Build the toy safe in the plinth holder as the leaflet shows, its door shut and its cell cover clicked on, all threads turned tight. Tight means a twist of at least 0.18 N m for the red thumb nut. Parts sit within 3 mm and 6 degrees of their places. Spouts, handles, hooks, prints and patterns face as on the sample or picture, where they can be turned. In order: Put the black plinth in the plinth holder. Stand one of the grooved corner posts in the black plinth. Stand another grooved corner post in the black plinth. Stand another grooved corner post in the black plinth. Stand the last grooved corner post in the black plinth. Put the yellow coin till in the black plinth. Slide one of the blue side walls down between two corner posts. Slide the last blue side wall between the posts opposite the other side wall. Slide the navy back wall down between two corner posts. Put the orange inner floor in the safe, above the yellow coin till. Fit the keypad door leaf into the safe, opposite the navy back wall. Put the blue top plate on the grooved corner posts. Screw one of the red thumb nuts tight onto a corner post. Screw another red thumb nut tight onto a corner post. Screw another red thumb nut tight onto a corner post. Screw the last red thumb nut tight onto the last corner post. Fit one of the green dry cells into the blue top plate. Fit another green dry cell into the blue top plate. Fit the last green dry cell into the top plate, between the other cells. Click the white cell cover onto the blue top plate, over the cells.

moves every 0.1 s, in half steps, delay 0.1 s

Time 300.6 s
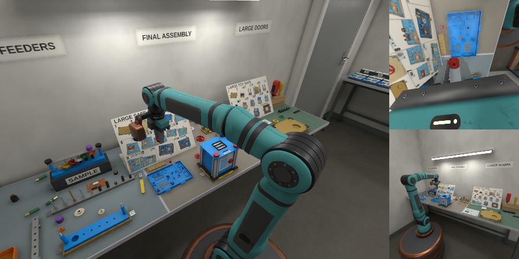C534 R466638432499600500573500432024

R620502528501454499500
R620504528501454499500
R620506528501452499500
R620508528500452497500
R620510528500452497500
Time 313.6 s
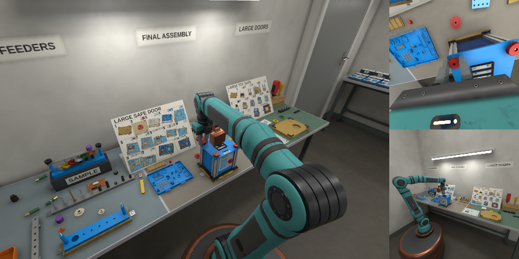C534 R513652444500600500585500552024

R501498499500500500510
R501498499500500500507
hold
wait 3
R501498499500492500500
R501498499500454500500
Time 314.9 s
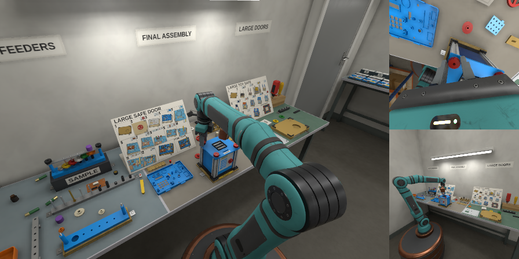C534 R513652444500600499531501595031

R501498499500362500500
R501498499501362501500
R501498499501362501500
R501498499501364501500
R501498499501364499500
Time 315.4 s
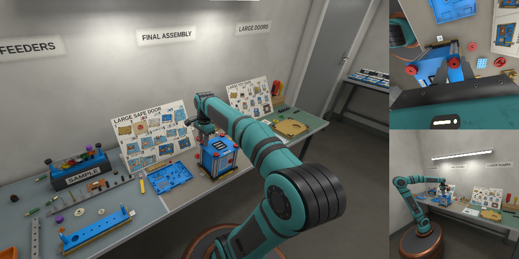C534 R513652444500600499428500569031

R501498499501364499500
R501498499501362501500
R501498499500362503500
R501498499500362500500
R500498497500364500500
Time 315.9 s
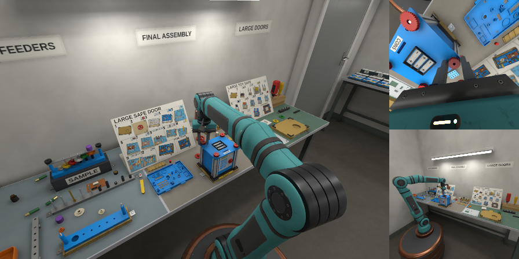C534 R513652444500600500401500485031

R500498497500364500500
R501498499500364500500
R501498499500362500500
R501498499499362501500
R501498499499362501500
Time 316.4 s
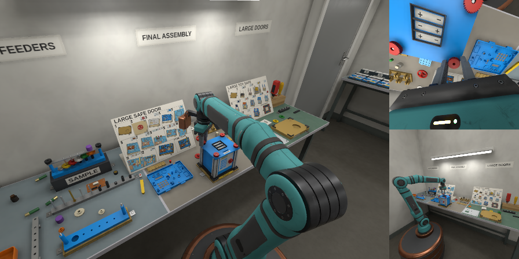C534 R513652444500600500471500404031

R501498499499362501500
R501498499500364500500
R501498499500370500500
R501498499500408500500
hold
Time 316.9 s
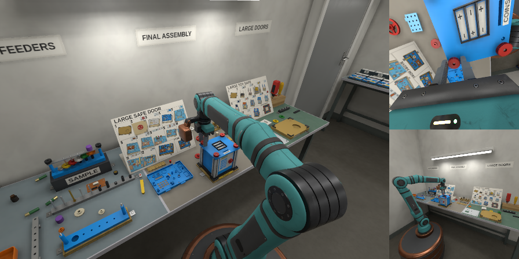C534 R513652444500600500561500420031

R501498499500484500500
R501498499500496500469
hold
hold
hold
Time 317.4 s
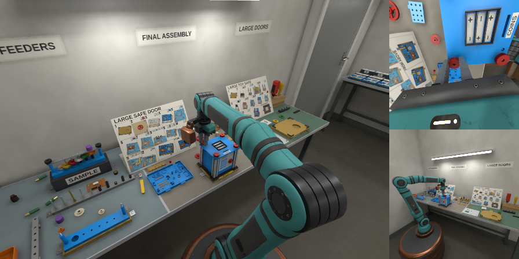C534 R513652444500600500566500425024

R501498499500508500500
R501498499500546500500
R501498499500590500500
R501498499500620500500
R501498499500632500500
R501498499500636500500
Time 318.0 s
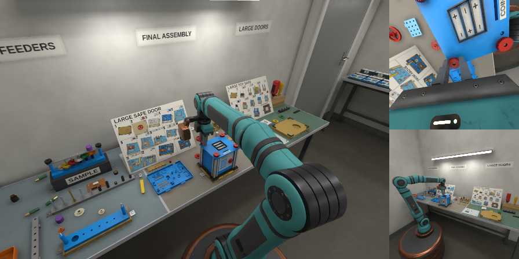C534 R513652444500600500521500402024

R501498499500638500500
R501498499500638500500
R501498499500636500500
R501498499500636500500
R501498499500636500500
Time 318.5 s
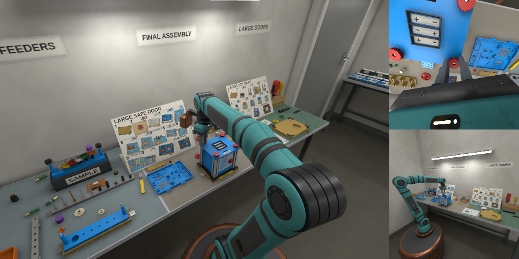C534 R513652444500600499428500430024

R501498499500638500500
R501498499501638499500
R501498499501638499500
R501498499501638499500
R501498499501638499500
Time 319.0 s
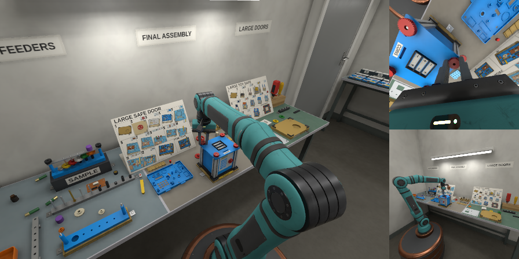C534 R513652444500600499401500515024

R501498499501636499500
R501498499501636499500
R501498499500636500500
R501498499500638500500
R501498499500638500500
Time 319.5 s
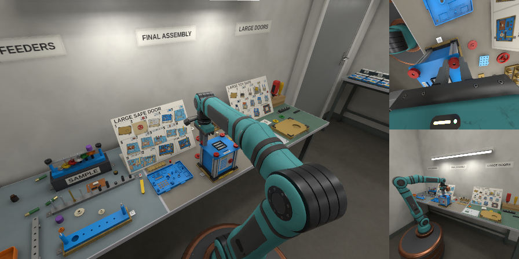C534 R513652444500600500460500592024

R501498499500638500500
R501498499500638500500
R501498499500636500500
R501498499500630500500
R501498499499592499500
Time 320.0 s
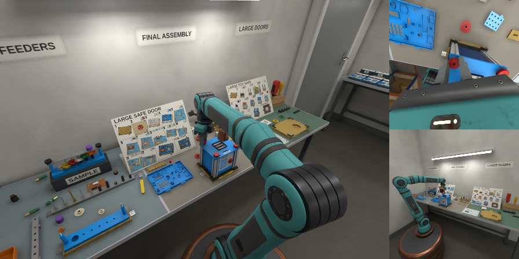C534 R513652444500600500565500576024

hold
R501498499500516500500
R501498499500504500500
hold
hold
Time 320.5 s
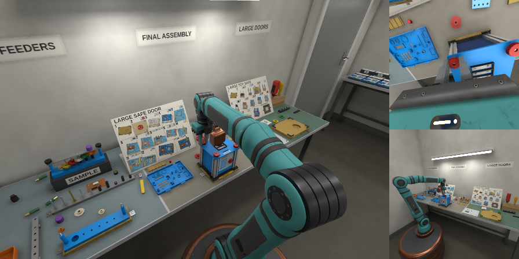C534 R513652444500600500585500552024

R501498499500500500510
R501498499500500500508
hold
hold
R501498499500476500500
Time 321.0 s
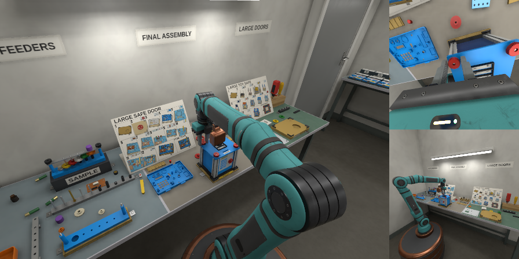C534 R513652444500600500585500552032

R501498499500432500500
R501498499500392500500
R500498497500372500500
R500498497500366500500
R500498497500364500500
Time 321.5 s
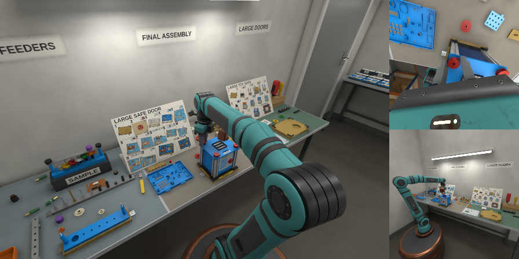C534 R513652444500600499540501592032

R501498499501362501500
R501498499501362501500
R501498499501362501500
R501498499501362499500
R501498499500364500500
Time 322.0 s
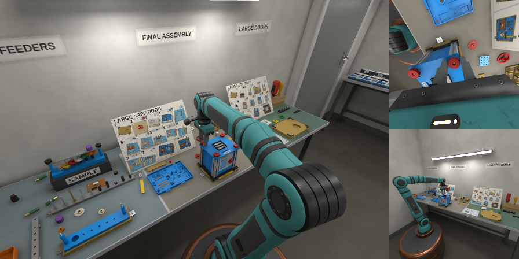C534 R513652444500600499443500582032

R501498499500364500500
R501498499501364501500
R501498499501362501500
R501498499501362501500
R501498499500362500500
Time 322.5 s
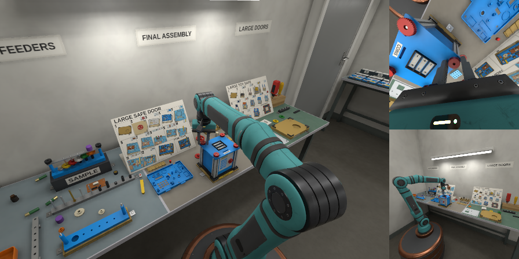C534 R513652444500600500401500484032

R501498499500364500500
R500498497500364500500
R501498499500364500500
R501498499499362501500
R501498499499362501500
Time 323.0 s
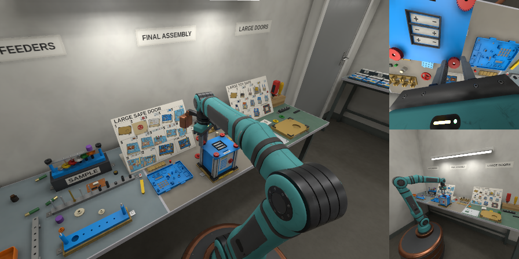C534 R513652444500600500452500412032

R501498499500362500500
R501498499500362500500
R501498499500364500500
R501498499500388500500
R501498499500430500500
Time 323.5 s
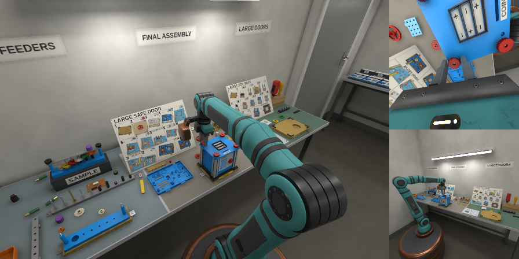C534 R513652444500600500556500417032

hold
hold
R500498497500500500469
hold
hold
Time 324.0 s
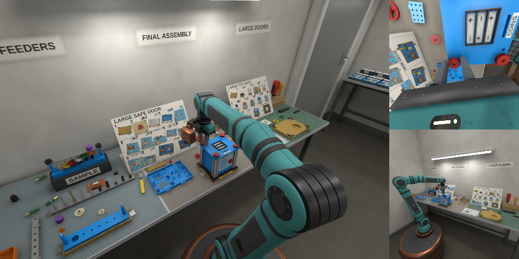C534 R513652444500600500566500425024

hold
R501498499500524500500
R501498499500568500500
R501498499500606500500
R501498499500628500500
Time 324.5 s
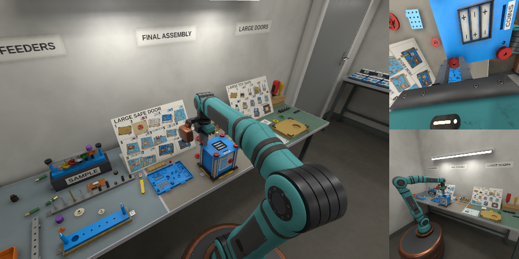C534 R513652444500600500540500408024

R501498499500634500500
R501498499500636500500
R501498499500638500500
R501498499500638500500
R501498499500638500500
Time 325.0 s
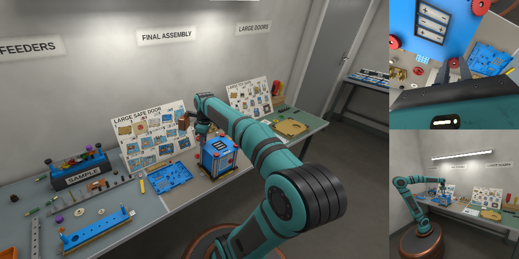C534 R513652444500600500452500412024

R501498499500638500500
R501498499500638500500
R501498499500636500500
R501498499500636500500
R501498499500638500500
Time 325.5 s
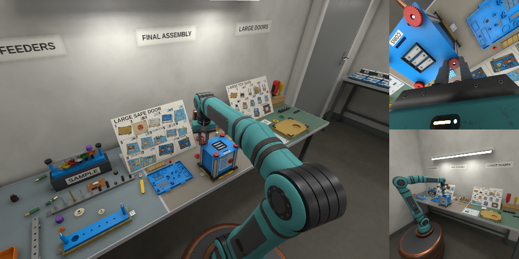C534 R513652444500600500400500504024

R501498499500638500500
R501498499500638500500
R501498499500636500500
R501498499500636500500
R501498499501638499500
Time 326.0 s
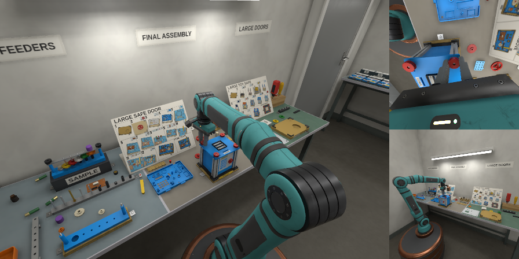C534 R513652444500600499451501587024

R501498499501638499500
R501498499501638499500
R501498499500638500500
R501498499500638500500
R501498499500636500500
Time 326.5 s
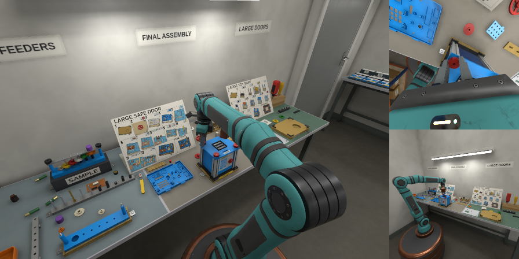C534 R513652444500600500540500592024

R501498499500612500500
R501498499500570500500
hold
hold
hold
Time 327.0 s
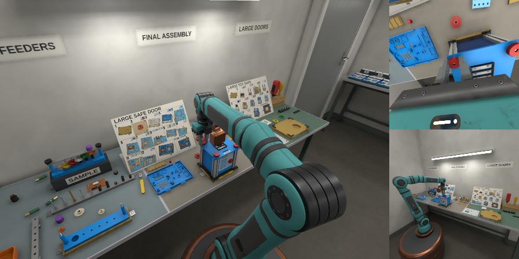C534 R513652444500600500585500552024

hold
R501498499500500500510
R501498499500500500507
hold
hold
R501498499500492500500
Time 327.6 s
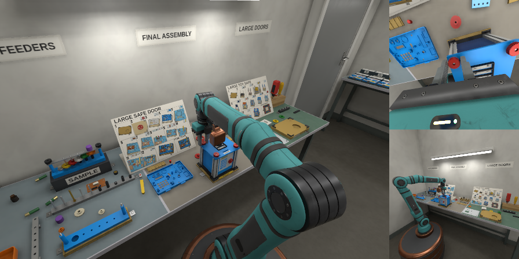C534 R513652444500600499585500552031

R501498499500456500500
R501498499500412500500
R500498497500380500500
R500498497501368501500
R500498497501366501500
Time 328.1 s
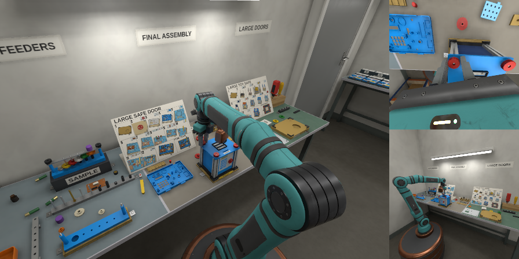C534 R513652444500600499549501587031

R501498499501364501500
R501498499501364499500
R501498499501364499500
R501498499500364500500
R501498499500364500500
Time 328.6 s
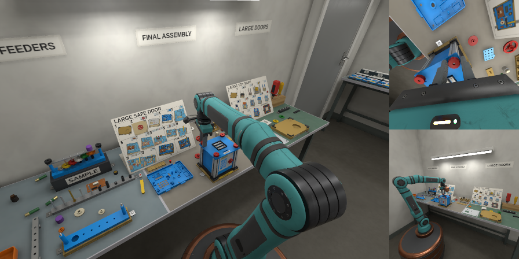C534 R513652444500600500453500588031

R501498499500364500500
R501498499501364501500
R501498499501364501500
R501498499501364501500
R500498497500364500500
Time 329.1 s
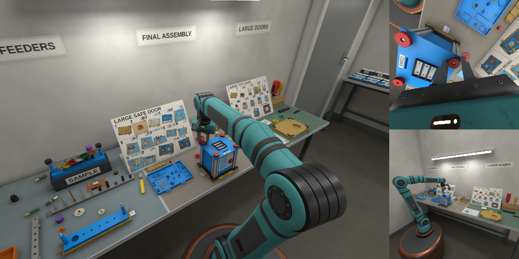C534 R513652444500600500400500507031

R500498497500364500500
R501498499500364500500
R501498499500364500500
R501498499500364500500
R501498499499364501500
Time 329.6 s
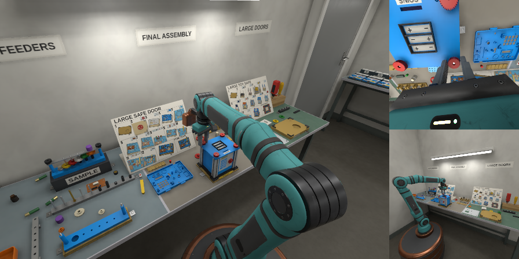C534 R513652444500600500441500419031

R501498499499364501500
R501498499500364500500
R501498499500364500500
R501498499500364500500
R501498499500364500500
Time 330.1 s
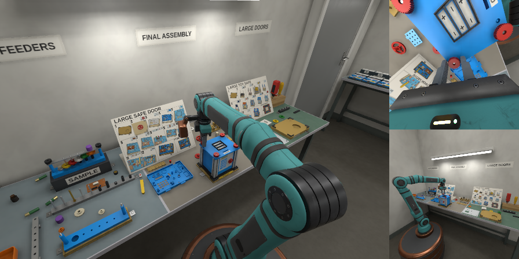C534 R513652444500600500527500404031

R501498499500364500500
R501498499500364500500
R501498499499372499500
R501498499499410499500
R500498497500452500500
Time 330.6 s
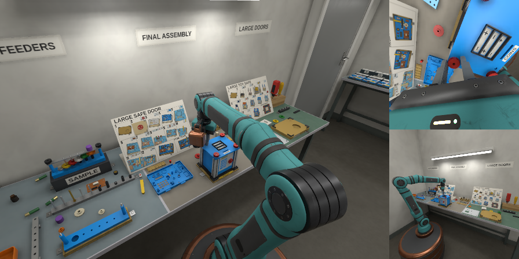C534 R513652444500600500596500471031

hold
R501498499500496500469
hold
hold
hold
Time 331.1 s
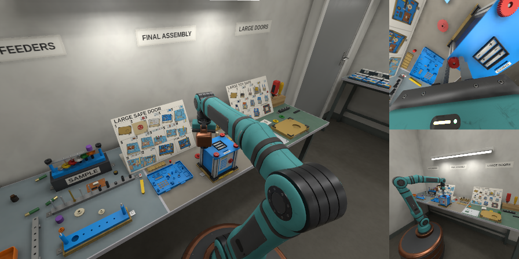C534 R513652444500600500600500492024

R501500499500508500500
R501500499500544500500
R501500499500586500500
R501500499500618500500
R501500499500630500500
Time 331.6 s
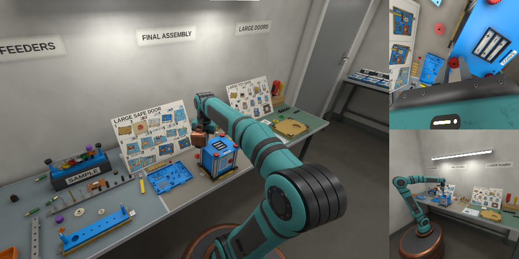C534 R513652444500600500593500462023

R501500499500632500500
R501500499500632500500
R501500499500632500500
R501500499500634500500
R501500499500634500500
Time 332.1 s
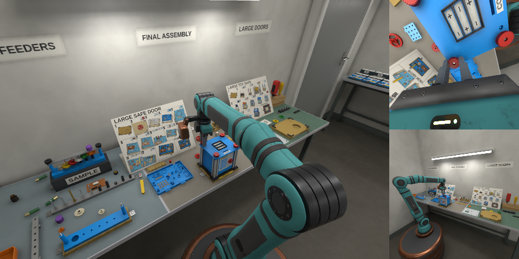C534 R513652444500600500520500402023

R501500499500634500500
R501500499500634500500
R501500499500632500500
R501500499500632500500
R501500499500634500500
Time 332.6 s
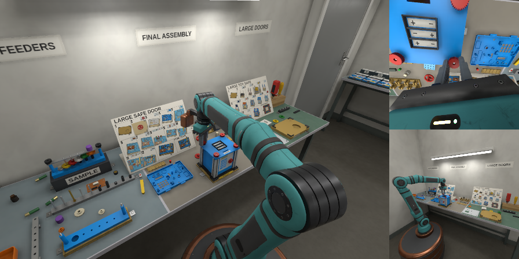C534 R513652444500600500423500436023

R501500499500634500500
R501500499500634500500
R501500499500632500500
R501500499500634500500
R501500499500634500500
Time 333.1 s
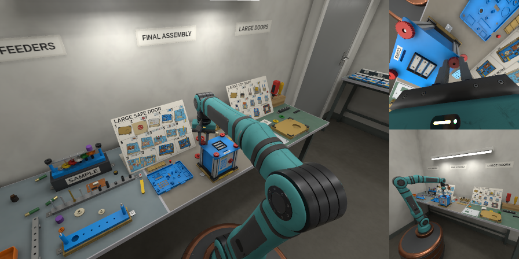C534 R513652444500600500402500520023

R501500499500634500500
R500500497500632500500
R500500497500632500500
R500500497500634500500
R501500499500634500500
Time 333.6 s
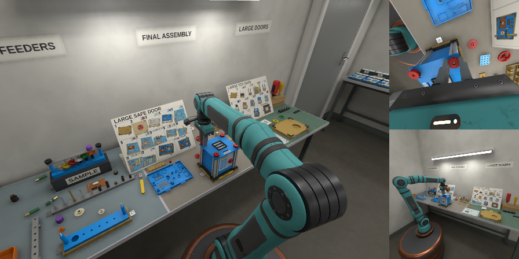C534 R513652444500600500472500596023

R501500499500634500500
R501500499500626500500
R501500499500590500500
hold
hold
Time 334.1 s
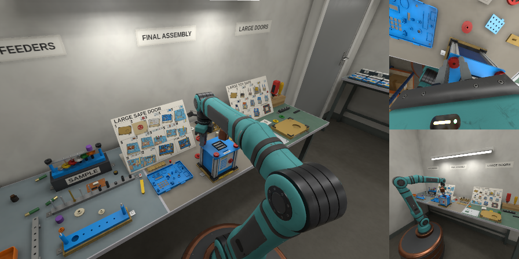C534 R513652444500600500545500589023

hold
hold
hold
R500500500500502500510
R501500499500502500508
hold
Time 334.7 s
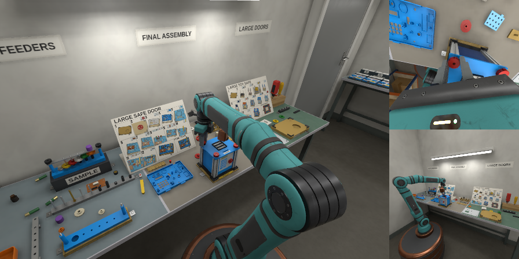C534 R513653444500600500549500587032

hold
R500496497
hold
hold
R501498499
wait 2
R501478499
R494460497500496500528
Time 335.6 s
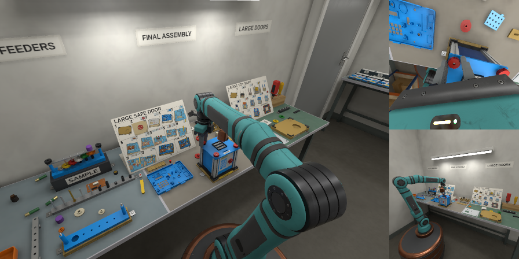C534 R513652444500600500549500587031

R473446490501486501500
R446448483501472501500
R427460474500460500500
R413472471500454500500
R410482468500452500500
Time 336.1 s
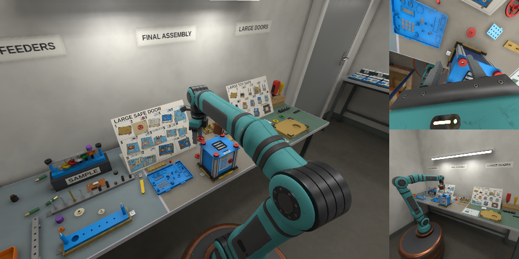C534 R502643440501600500531500595059

R407486468499452501500
R407490468499450501500
R407494468499450501500
R407496468500450503500
R407496468500452503500
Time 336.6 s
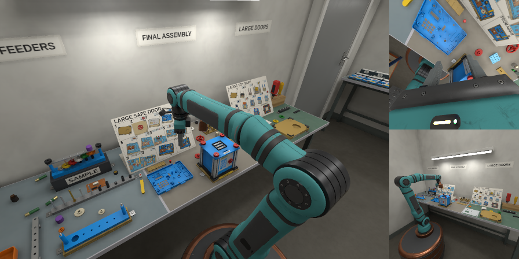C534 R482641433501600500495500600059

R407496468500452503500
R408498469500452500500
R408498469500450500500
R407498468499450501500
R406500469499452501500
